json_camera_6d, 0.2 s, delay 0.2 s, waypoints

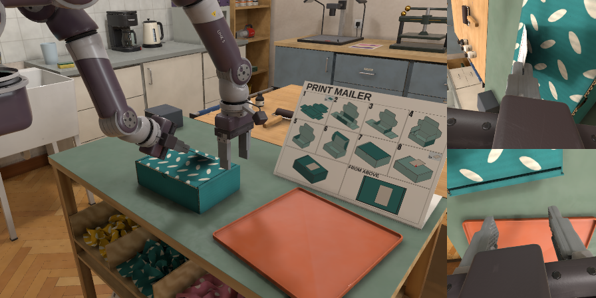R 29 24 899, 2 91 41, 64 -33 69, 66. L -109 -4 947, 53 25 81, -35 93 -6, 0. Base. Camera 524, -2 -91 -41
{"right": {"position": [0.029, 0.024, 0.899], "rotation": [-0.766, -0.249, 0.592, 0.642, -0.329, 0.692], "gripper": 0.066}, "left": {"position": [-0.109, -0.004, 0.947], "rotation": [0.772, 0.255, -0.582, -0.354, 0.933, -0.060], "gripper": 0.000}, "base": [0.000, 0.000, 0.000]}

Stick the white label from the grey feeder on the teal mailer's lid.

{"right": {"position": [0.029, 0.024, 0.900], "rotation": [-0.766, -0.248, 0.593, 0.642, -0.329, 0.692], "gripper": 0.066}, "left": {"position": [-0.115, 0.020, 0.948], "rotation": [0.759, 0.258, -0.598, -0.362, 0.930, -0.059], "gripper": 0.000}, "base": [0.000, 0.000, 0.000]}
